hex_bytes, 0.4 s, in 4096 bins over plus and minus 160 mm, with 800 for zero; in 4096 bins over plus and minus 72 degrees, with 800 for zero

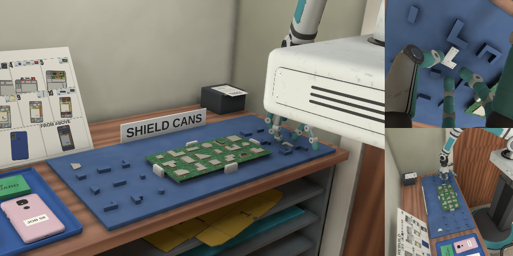R 287 437 1109, 0 100 0, -99 0 -17, 34, tips 0 -25 147, 112 -37 129, 14 20 146, -15 21 147, -113 -37 129. Base. Camera 474, 2 36 93, 100 -5 0

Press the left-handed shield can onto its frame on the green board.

80280C85B800800800C94800800800800800800800800800800800800800800800800800800
